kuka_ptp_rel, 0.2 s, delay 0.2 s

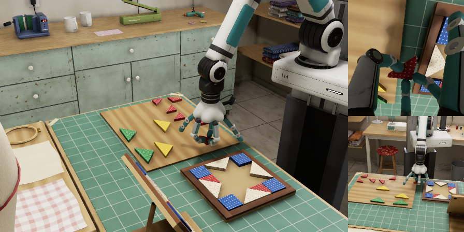R joints 14 31 120 -1 29 -43, 492 -114 70, -1 -1 -100, 87 49 -1, 25, tips 0 -20 132, 102 -33 138, 13 17 133, -12 17 133, -100 -33 139. Torso joints 767. Base. Camera 1314 585 727, -61 -64 -47, -73 69 1

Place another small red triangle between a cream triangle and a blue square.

PTP_REL {A1 -3.54, A2 3.11, A3 -3.39, A4 -0.52, A5 0.35, A6 3.64}
GRIP(10.3)
